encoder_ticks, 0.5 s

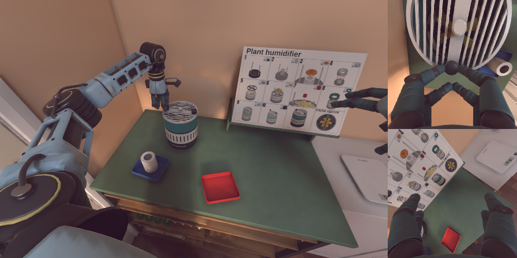R joints 127 48 -104 109 -94 70 4, 556 -148 1185, 63 11 -77, -36 -84 -41, 112, tips 19 -66 131, 19 66 131, -19 66 131, -19 -66 131. L joints 77 62 -62 70 -102 102 -145, 523 464 1015, 0 0 -100, -87 -49 0, 19, tips 18 16 131, 19 -19 131, -19 -6 127, -19 7 127. Torso joints 711. Base. Head 32 44. Camera 124 45 1415, 61 38 -69, 53 -85 0
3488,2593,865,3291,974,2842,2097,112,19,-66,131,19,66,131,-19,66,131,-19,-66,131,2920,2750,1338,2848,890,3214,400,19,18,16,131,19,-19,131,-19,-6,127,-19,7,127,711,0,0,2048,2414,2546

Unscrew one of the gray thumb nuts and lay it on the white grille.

3488,2593,865,3292,974,2842,2097,112,19,-66,131,19,66,131,-19,66,131,-19,-66,131,2885,2758,1376,2910,891,3230,1239,4,19,7,128,19,-5,126,-19,-7,127,-19,7,127,711,0,0,2048,2412,2547
